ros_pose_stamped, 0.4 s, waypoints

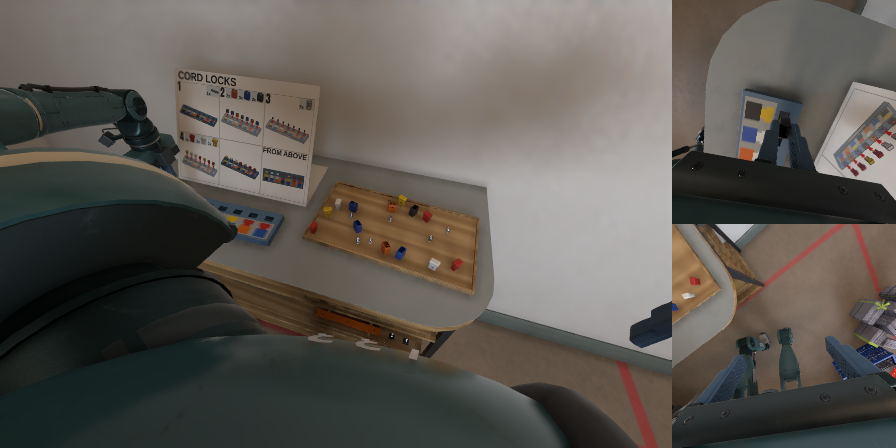R 343 -176 1032, 0 0 -100, 0 -100 0, 110. L 229 724 836, 0 0 -100, 91 41 0, 14. Base. Head 40 48. Camera 90 50 1282, 52 43 -74, 64 -77 0
right_pose: {position: {x: 0.3433, y: -0.1765, z: 1.0318}, orientation: {x: -1.000, y: 0.000, z: 0.000, w: 0.000}}
right_gripper: {position: 0.1100}
left_pose: {position: {x: 0.2295, y: 0.7245, z: 0.8360}, orientation: {x: -0.542, y: -0.840, z: 0.001, w: 0.000}}
left_gripper: {position: 0.0144}
base: {forward: 0.0000, left: 0.0000, turn_left: 0.000}
head: {pan: 0.690, tilt: 0.837}

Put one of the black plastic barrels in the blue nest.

left_pose: {position: {x: 0.2290, y: 0.7230, z: 0.8299}, orientation: {x: -0.547, y: -0.837, z: 0.002, w: 0.000}}
left_gripper: {position: 0.0000}
